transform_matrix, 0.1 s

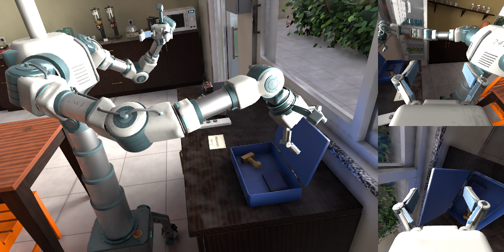R 751 -380 196, 59 0 -80, -76 -33 -56, 96. L 352 131 412, -29 -96 -7, -96 28 9, 96. Camera 425 -900 582, 2 87 -50, 99 -9 -12
right matrix: 0.269 -0.759 0.593 0.751 -0.943 -0.332 0.003 -0.380 0.195 -0.561 -0.805 0.196; gripper: 0.096
left matrix: 0.070 -0.956 -0.285 0.352 -0.093 0.278 -0.956 0.131 0.993 0.093 -0.070 0.412; gripper: 0.096

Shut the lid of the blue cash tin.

right matrix: 0.261 -0.762 0.592 0.766 -0.946 -0.325 -0.002 -0.379 0.194 -0.560 -0.806 0.176
left matrix: 0.069 -0.956 -0.285 0.353 -0.093 0.278 -0.956 0.131 0.993 0.093 -0.069 0.412
